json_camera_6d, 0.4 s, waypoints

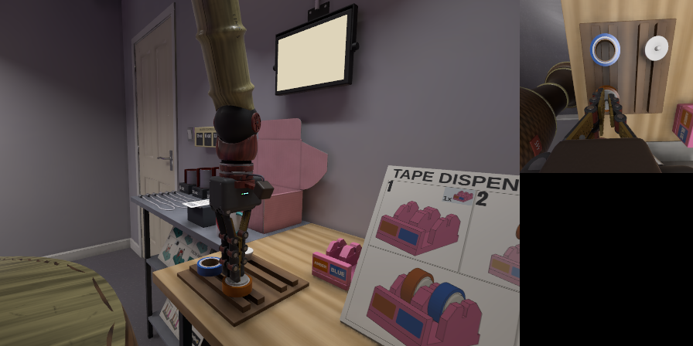R -48 184 514, -2 99 11, 75 -6 66, 6. Base. Camera 308, 2 -99 -12
{"arm": {"position": [-0.048, 0.184, 0.514], "rotation": [-0.666, -0.098, 0.740, 0.746, -0.057, 0.664], "gripper": 0.006}, "base": [0.000, 0.000, 0.000]}

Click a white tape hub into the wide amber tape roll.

{"arm": {"position": [-0.048, 0.183, 0.514], "rotation": [-0.666, -0.097, 0.740, 0.746, -0.057, 0.664], "gripper": 0.021}, "base": [0.000, 0.000, 0.000]}
